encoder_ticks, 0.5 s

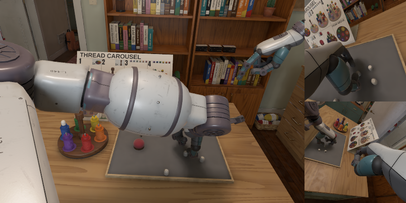R joints 131 53 -74 86 111 -78 -32, 802 -261 251, 0 0 -100, 39 92 0, 0, tips 44 96 117, 40 136 150, 8 50 80. L joints 141 31 -110 121 58 -85 112, 689 24 35, 1 0 -100, -95 -31 -1, 11, tips 24 -36 133, 26 -81 135, 9 -54 93. Torso joints 280. Camera 181 204 530, 86 -10 -50, -10 -99 3
3536,2656,1208,3031,3313,1158,1687,0,44,96,117,40,136,150,8,50,80,3648,2404,797,3430,2709,1077,3328,11,24,-36,133,26,-81,135,9,-54,93,280

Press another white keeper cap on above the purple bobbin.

3538,2656,1208,3030,3314,1156,1687,0,44,96,117,40,136,149,8,49,80,3631,2401,783,3426,2685,1085,3339,7,24,-40,133,26,-76,135,9,-54,93,278
